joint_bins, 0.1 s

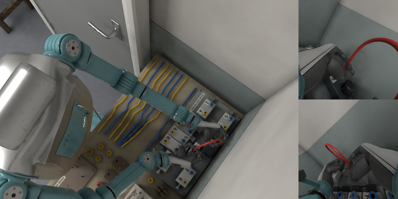R joints 47 4 -77 59 126 33 8, 599 94 115, 47 85 -21, 88 -48 1, 0, tips 19 37 106, 19 54 107, 7 44 68. L joints 38 5 -22 44 8 7 90, 696 129 97, 63 -75 -21, -77 -64 -1, 0, tips 18 -36 105, 19 -54 107, 7 -43 66. Torso joints 362. Base. Camera 459 -89 1406, -8 24 -97, 96 28 -1

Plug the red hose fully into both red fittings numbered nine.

128 128 128 128 128 128 128 1 128 130 126 128 126 126 128 128 127 128 128 128 128 128 128 128 0 128 126 126 128 130 126 128 128 128 128 128 128 128
